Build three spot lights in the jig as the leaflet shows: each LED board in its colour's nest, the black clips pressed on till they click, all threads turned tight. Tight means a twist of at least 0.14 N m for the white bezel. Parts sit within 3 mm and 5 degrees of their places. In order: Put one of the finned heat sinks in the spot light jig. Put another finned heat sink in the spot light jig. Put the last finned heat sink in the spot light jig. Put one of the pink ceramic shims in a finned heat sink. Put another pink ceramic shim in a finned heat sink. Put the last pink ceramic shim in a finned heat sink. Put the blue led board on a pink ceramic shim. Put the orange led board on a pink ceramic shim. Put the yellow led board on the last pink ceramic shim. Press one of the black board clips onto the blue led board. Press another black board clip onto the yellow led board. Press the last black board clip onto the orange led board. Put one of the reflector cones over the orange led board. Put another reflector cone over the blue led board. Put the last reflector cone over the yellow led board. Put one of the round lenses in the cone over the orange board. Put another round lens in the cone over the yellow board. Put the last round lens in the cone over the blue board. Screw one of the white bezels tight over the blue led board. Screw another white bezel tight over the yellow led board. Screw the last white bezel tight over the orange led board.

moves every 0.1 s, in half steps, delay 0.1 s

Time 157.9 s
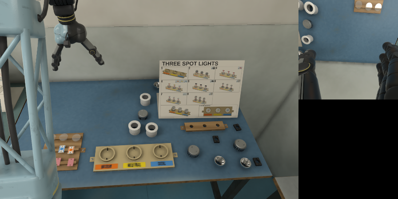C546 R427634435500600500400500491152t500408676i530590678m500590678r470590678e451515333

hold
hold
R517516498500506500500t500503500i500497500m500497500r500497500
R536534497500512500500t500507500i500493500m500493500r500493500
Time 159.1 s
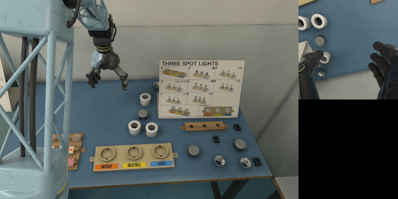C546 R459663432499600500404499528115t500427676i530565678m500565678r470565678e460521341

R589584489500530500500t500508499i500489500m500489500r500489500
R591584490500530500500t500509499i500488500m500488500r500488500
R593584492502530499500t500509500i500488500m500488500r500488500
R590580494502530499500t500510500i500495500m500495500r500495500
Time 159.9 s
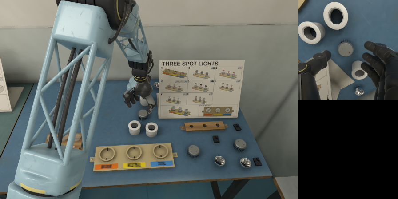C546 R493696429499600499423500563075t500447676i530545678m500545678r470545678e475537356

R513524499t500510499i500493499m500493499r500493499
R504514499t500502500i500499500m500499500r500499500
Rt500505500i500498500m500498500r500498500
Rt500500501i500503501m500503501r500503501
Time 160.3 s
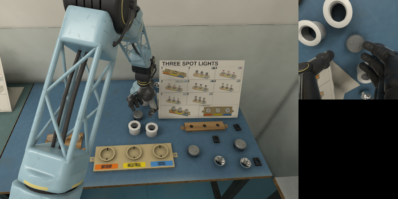C546 R496701428500600499425500566065t500454676i530542678m500542678r470542678e477540359

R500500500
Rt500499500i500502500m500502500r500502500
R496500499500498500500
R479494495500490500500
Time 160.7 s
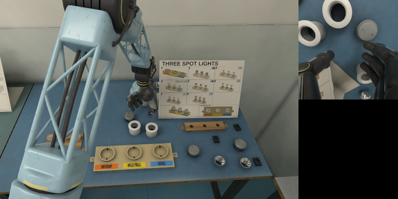C546 R495701428500600500424500565067t500454676i530544678m500544678r470544678e477540359

R457488491502480500500
R437484486502472500500
R430486483500468500500
R442496485498474500500
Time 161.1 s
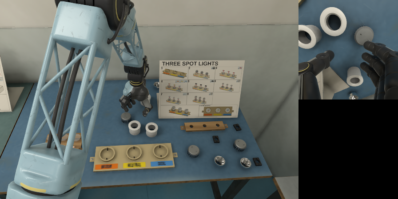C546 R486698426500600501415499553067t500453676i530544678m500544678r470544678e475537357

R461508492500484500500
R480514497500492500500
R494512499
hold
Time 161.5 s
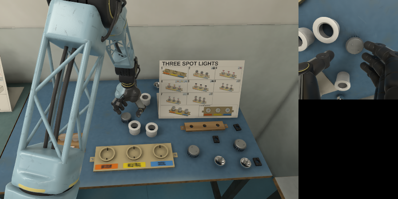C546 R479700425500600500410500544068t500453676i530544678m500544678r470544678e471536357

hold
hold
hold
R490500498500484500500
R481500495500470500500
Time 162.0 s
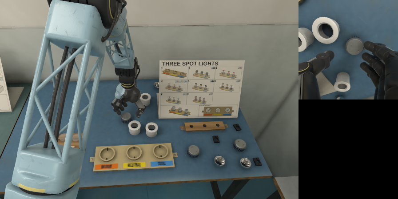C546 R479700425500600500410500544068t500453676i530544678m500544678r470544678e471537357

R479500495500466500500
R481500495500472500500
R486500497500482500500
R492500498500490500500
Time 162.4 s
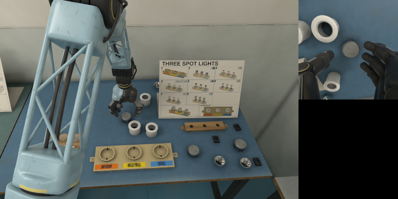C546 R475700424500600500403500524068t500453676i530544678m500544678r470544678e472536357

hold
hold
R500510500
R500522500
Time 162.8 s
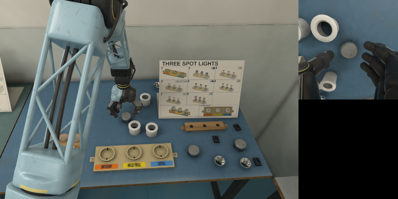C546 R474700424500600500402500519068t500453676i530544678m500544678r470544678e472536357

R500534500e495520519
R500536500
R498530500500498500500
R502522500
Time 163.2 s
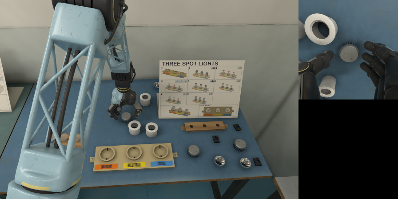C546 R474706424500600500402500520068t500453676i530544678m500544678r470544678e472540360

hold
R500502500
hold
hold
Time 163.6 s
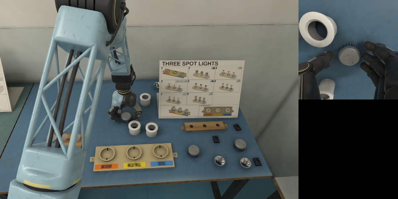C546 R474709424500600500402500519068t500453676i530544678m500544678r470544678e472542362

Rt500502500i500498500m500498500r500498500
Rt500505500i500495500m500495500r500495500
Rt500509500i500491500m500491500r500491500
Rt500511500i500489500m500489500r500489500
Rt500508500i500494500m500494500r500494500
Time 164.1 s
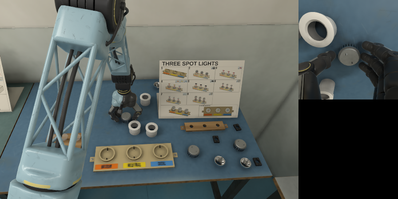C546 R474709424500600500402500519057t500458676i530539678m500539678r470539678e472542362

Rt500501500i500501500m500501500r500501500
Rt500504498i500501499m500499499r500501499
Rt500508497i500499499m500496499r500499499
Ri500497499r500497499
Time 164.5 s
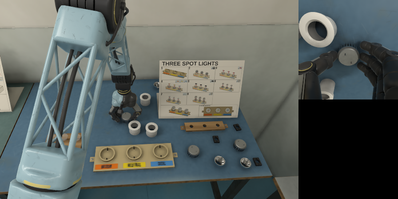C546 R474709424500600500402500519051t500463676i530536678m500537678r470536678e472542362

Rt500510498i500494500m500492499r500494500
Ri500495500m500491499r500495500
Ri500496500m500490499r500496500
Rt500509499i500497500m500488498r500497500
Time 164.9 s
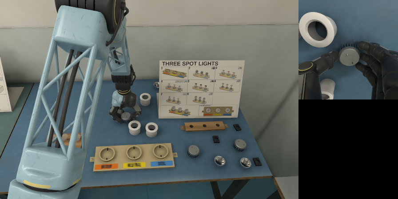C546 R474709424500600500402500519049t500466675i530530677m500538678r470530677e472542362

R500498500m500487498
R500488500i500498500r500498500
R500474500t500510498i500498500m500486498r500498500
R500454498
R501438494500498500500
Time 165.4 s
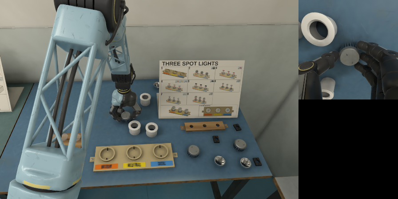C546 R474707424500600500402500519048t500467675i530527677m500538679r470527677e472540360

R508430469500478500500t500510498i500498500m500484497r500498500
R515434440498456501500
R524456413498438501500
R527480402498428501500
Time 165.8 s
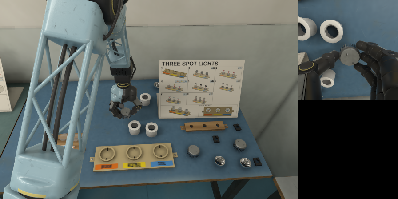C546 R475694418500600500400500504048t500467676i530526677m500539679r470526677e474530350

R526494397498424501500
R526498397498424501500
R526502395498424501500
R526504397498426501500
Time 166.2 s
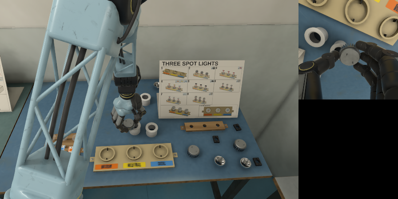C546 R481691397500600499412499453048t500467676i530525677m500538679r470525677e484523337

R523512407500432502500
R519520422499442504500
R513534450498464501500t500509498
R507540473498484501500i500501500
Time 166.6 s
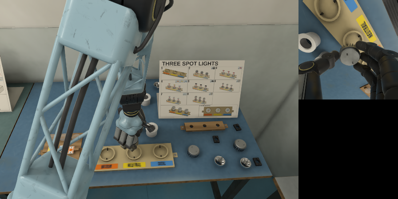C546 R485693378499600499445498416048t500467676i530525677m500538679r470525677e493520328

R500534490
R501524496
R500514498
R500510500
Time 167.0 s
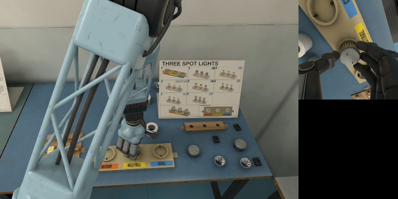C546 R486700374498600498451497413048t500467676i530526677m500538679r470525677e495524332

hold
R500502500
hold
hold
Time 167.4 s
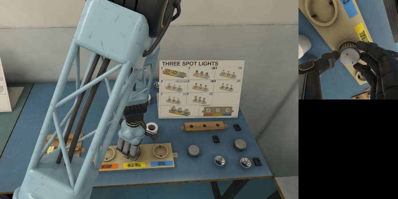C546 R487702374498600498451497413048t500467676i530526677m500538679r470525677e495525333

hold
R500500500500498500500
R502502500
R502504500500498502500
R502506500
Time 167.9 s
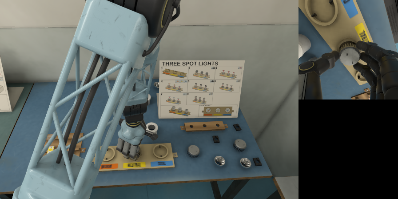C546 R487702374498600498452497412048t500467676i530526677m500538679r470525677e495525333

R500506500
R500506502
R500506502
R500508500
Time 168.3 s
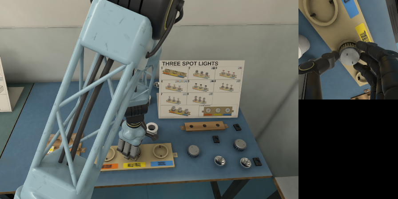C546 R487704374497600497452497412048t500467676i530526677m500538679r470525677e497527334

R500510500
R500510500
R500510500
R500510500
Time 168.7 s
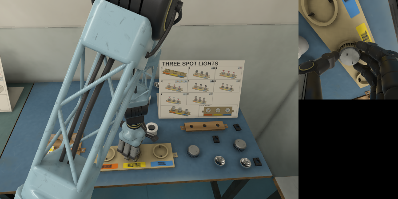C546 R487706374497600497452497412048t500467676i530526677m500538679r470525677e497528336

R500498500i500499500m500486497
hold
Rm500484497
hold
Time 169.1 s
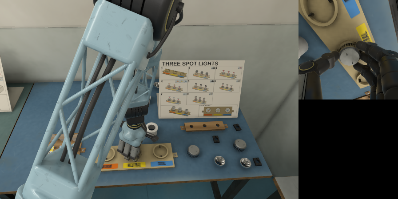C546 R487706374497600497452496412048t500466676i530525677m500538679r470525677e497528336

hold
hold
R500500500t500507499m500487498
Rt500503499m500495499
Rt500499500m500501500
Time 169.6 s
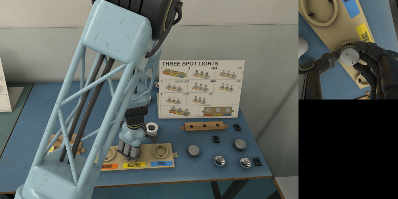C546 R487706374497600498452497412048t500466676i530525677m500538679r470525677e497528337

Ri500501500r500501500
Rt500499500i500502500m500501500r500502500
hold
Rt500497500i500504500m500502500r500504500
Rt500493499i500509500m500506499r500509500
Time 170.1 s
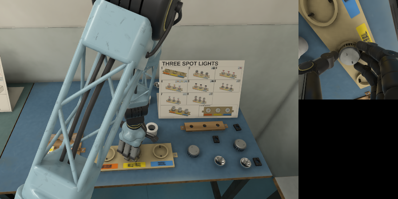C546 R487706374497600498452497412052t500464676i530527677m500540679r470527677e497528337

Rt500490500i500514501m500508499r500514501
Ri500514501m500507499r500513501
Rm500503500r500509501
Rm500499500
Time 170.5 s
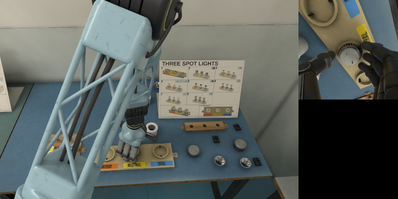C546 R487706374497600498452497412068t500456676i530541678m500548678r470540678e497528337

R500498500m500499500r500503500
R500490500t500499500i500502500m500499500
R500480500t500499500m500498500
R502472499
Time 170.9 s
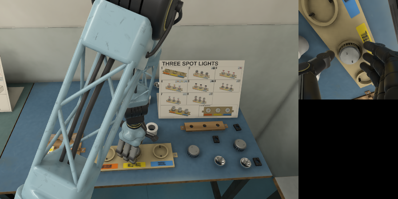C546 R487705375497600498452497412069t500454676i530544678m500547678r470544678e497528336

R504468499m500498500
R516460500498510500500
R537456501498524500500
R574464502500554498500
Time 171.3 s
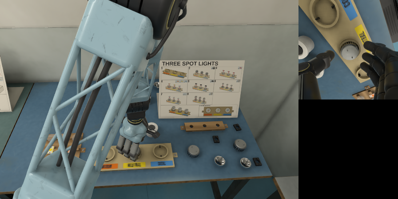C546 R489697374498600497448496415068t500454676i530544678m500545678r470544678e497524330

R607482502500582498500
R625494502499596498500
R630498501499598498500
R628500501501598496500
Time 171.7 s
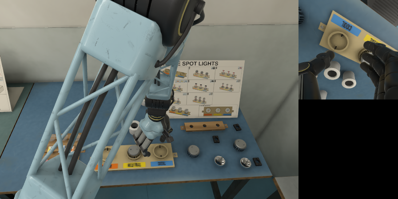C546 R511694375498600498410497457068t500454676i530544678m500545678r470544678e501522323

R628500501501600496500
R628502501501598496500
R625502502501596496500
R611508501501586496500
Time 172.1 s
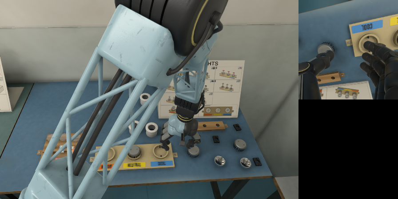C546 R537694375499600499404499526068t500454676i530544678m500545678r470544678e507525323

R592516502501572496500
R559526502500544498500
R529530501500518498500
R509526498
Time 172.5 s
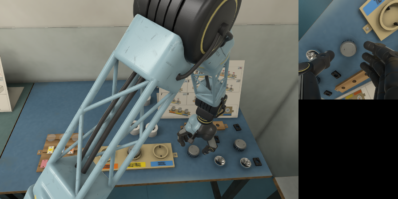C546 R554698376499600500424499565068t500454676i530544678m500545678r470544678e513531327

R500514500500500498500
R498506501
hold
R500500500
